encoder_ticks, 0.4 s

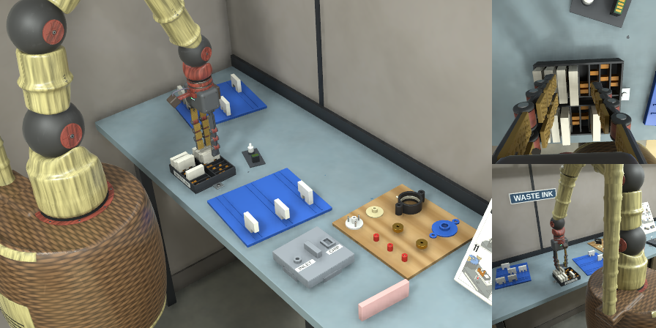R joints -3 6 40 108 0 25 15, 466 21 75, 0 0 -100, -21 -98 0, 44. Torso joints 250. Base. Camera -620 -1279 1171, 56 60 -57, 68 -73 -9
2018,2118,2504,3277,2046,2337,2216,44,250,0,0,2048

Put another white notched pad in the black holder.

2094,2062,2496,3326,2046,2352,1957,44,250,0,0,2048
